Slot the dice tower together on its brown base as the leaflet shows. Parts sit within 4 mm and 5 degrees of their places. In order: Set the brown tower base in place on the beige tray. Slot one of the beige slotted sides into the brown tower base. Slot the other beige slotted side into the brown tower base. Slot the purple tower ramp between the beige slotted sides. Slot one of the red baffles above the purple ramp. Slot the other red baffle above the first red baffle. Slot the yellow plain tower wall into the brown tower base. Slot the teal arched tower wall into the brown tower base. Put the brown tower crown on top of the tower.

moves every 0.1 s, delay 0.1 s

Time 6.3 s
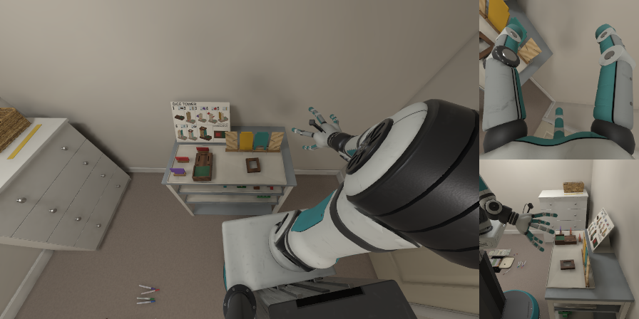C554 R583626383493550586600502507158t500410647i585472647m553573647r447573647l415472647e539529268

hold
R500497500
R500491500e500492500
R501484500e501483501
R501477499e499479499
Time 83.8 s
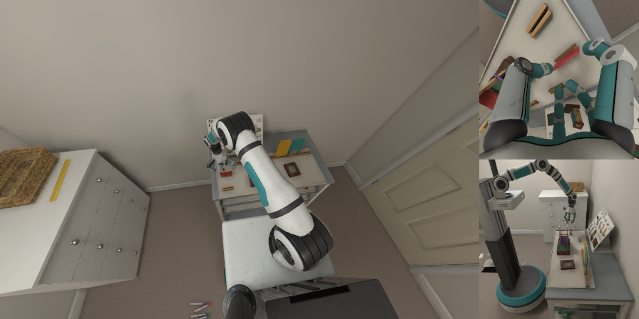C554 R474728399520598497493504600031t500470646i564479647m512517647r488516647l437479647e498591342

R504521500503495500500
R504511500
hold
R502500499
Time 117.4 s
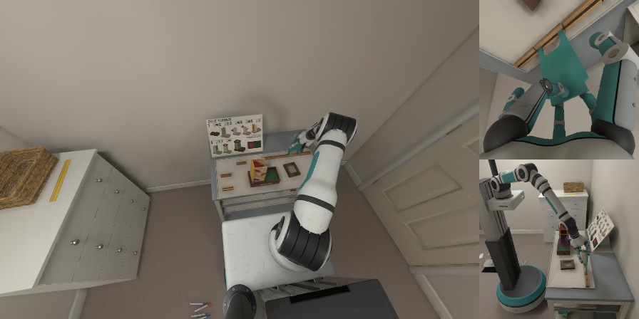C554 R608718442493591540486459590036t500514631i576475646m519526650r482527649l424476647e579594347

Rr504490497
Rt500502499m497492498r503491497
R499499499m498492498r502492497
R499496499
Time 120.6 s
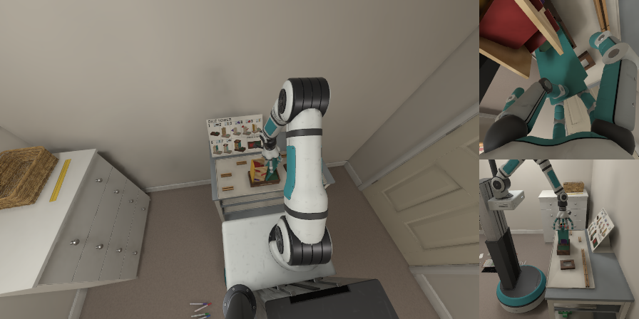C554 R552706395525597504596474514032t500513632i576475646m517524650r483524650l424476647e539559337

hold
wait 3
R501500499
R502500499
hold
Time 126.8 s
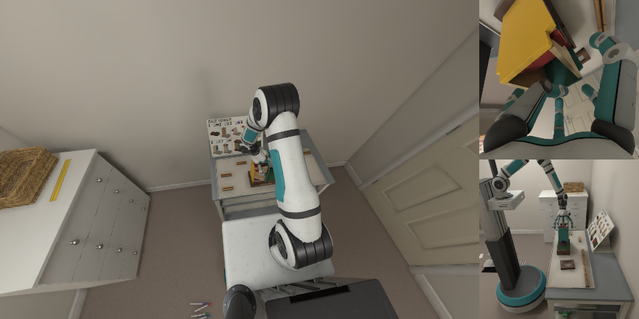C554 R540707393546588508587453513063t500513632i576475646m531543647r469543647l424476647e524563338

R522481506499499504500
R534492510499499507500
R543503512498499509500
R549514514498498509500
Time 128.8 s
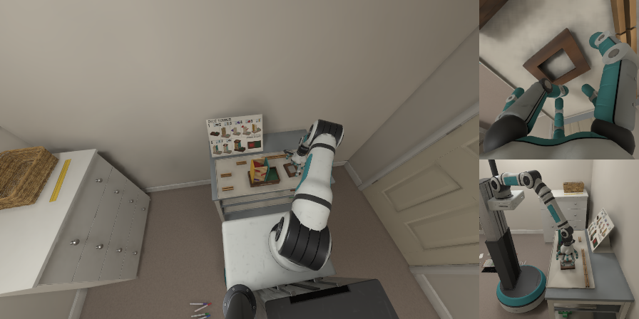C554 R601745411500600500597500525063t500513632i576475646m531543647r469543647l424476647e575604351

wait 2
R499499499
R498499499
hold
R499498499
hold
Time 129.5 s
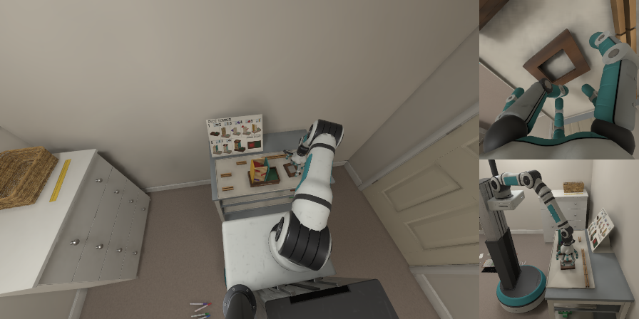C554 R601745412500600500597500525063t500513632i576475646m531543647r469543647l424476647e575604351

hold
Rt500486510i498501500m508510500r493510500l502500500
Rt500487504m511515499r489515499
Rt500489501r490514499
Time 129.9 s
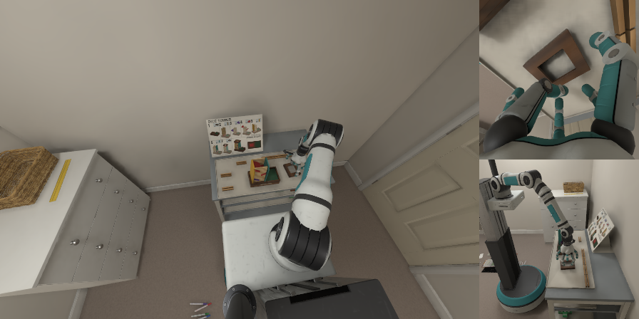C554 R601745412500600500597500525064t500511634i576475646m532544647r468544647l424476647e575604351

Rt500484506m507510499r492510499
Rt500474513m505506500r495507500
Rt500474512m504505500r496505500
Rt500474508m503504500
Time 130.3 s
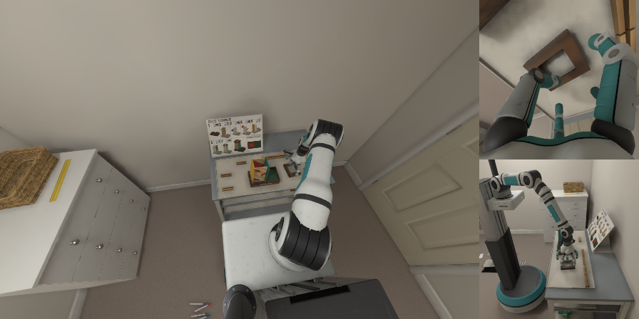C554 R601745412500600500597500525089t500489644i574476646m543559646r457559646l426476647e575604351

Rt500477504m502502500r499502500
Rt500476502
Rt500477500
Rt500478498
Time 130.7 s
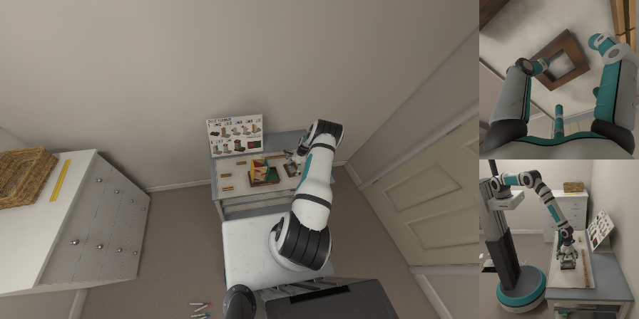C554 R601745412500600500597500525115t500458652i574476646m546562646r455563646l426476647e575604351

Rt500478497
Rt500478495
hold
hold
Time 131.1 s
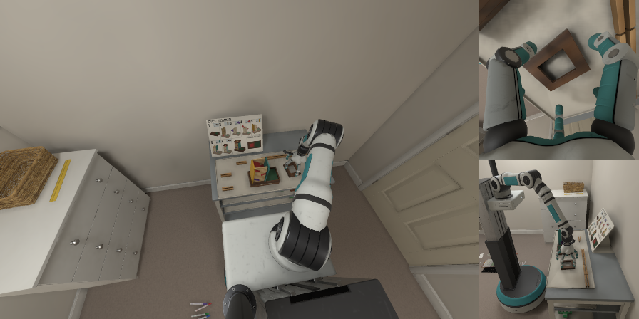C554 R601745412500600500597500525134t500430649i574476646m546562646r455563646l426476647e575604351

hold
hold
R500502499
R500506499
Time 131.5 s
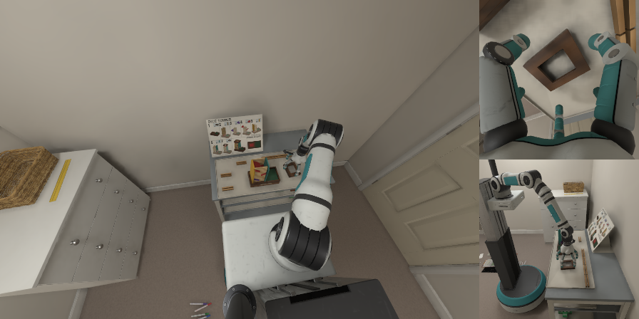C554 R601745412500600500597500525139t500422646i574476646m546562646r455563646l426476647e575604351

R499511499
R500515500
R500518499
R500517499
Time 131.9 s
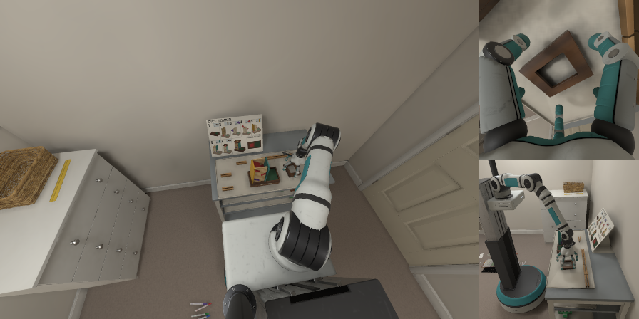C554 R601751412500600500597500525139t500422646i574476646m546562646r455563646l426476647e575609352

R499512499
R499507499
R500503499
hold
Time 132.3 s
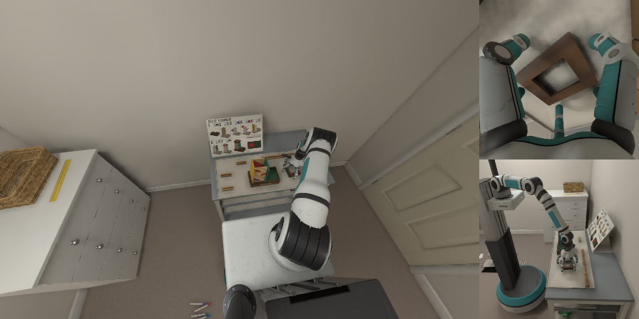C554 R601756412500600500597500525139t500422646i574476646m546562646r455563646l426476647e576614352

hold
hold
Rt500523502m489485502r511485502
Rt500530502
Rt500528501m489485501r511485501
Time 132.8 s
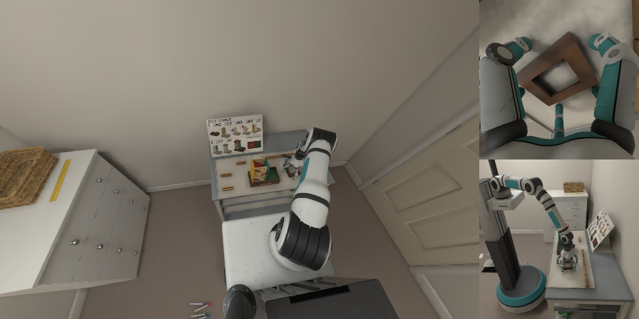C554 R601757412500600500597500525122t500433648i574476646m541556647r459557648l426476647e576615352

Rt500519498m489485499r511485499
Rt500518497m489485499r510485499
Rt500521496m490485499r509485499
Rt500527494m493483498
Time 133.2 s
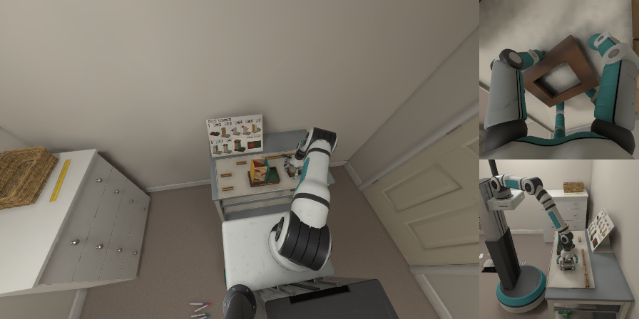C554 R601757412500600500597500525098t500446649i574476646m532549648r468549648l426476647e576615352

Rt500531492m496482498r504486499
Rt500531492
Rt500531491m497482498r503486499
hold
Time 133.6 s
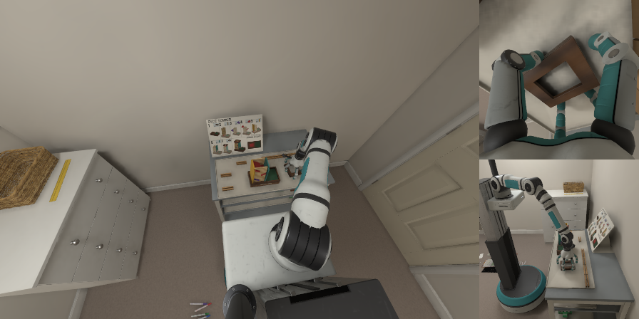C554 R601757412500600500597500525097t500448649i574476646m531550648r470550648l426476647e576615352

hold
R499496499500499500500
R499491499500498500500
R497481498501494501500
